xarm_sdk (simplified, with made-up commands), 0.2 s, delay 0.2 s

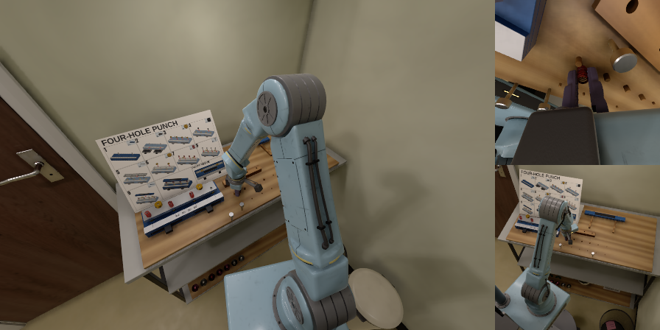R 461 119 33, -1 1 -100, 91 -42 -1, 14. Head -12 45. Camera 20 168 642, 69 -14 -71, -20 -98 0
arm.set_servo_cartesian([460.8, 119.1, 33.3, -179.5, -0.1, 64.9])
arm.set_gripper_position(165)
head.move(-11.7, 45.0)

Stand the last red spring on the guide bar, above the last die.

arm.set_servo_cartesian([462.2, 125.8, 78.2, -179.6, -0.1, 61.6])
arm.set_gripper_position(1)
head.move(-11.6, 45.0)
